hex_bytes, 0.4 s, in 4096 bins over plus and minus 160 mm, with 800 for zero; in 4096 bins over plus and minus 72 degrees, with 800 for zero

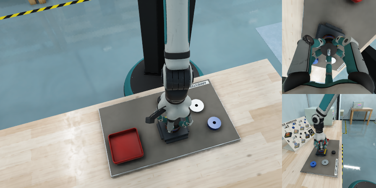R 53 744 362, 0 100 0, 29 0 96, 41, tips 0 -30 146, 27 -9 146, 17 23 146, -17 22 146, -27 -9 146. Camera 833, -7 84 53, 100 8 0

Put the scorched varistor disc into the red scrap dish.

82F7E260D80780080ED4D800800800800800800800800800800800800800800800
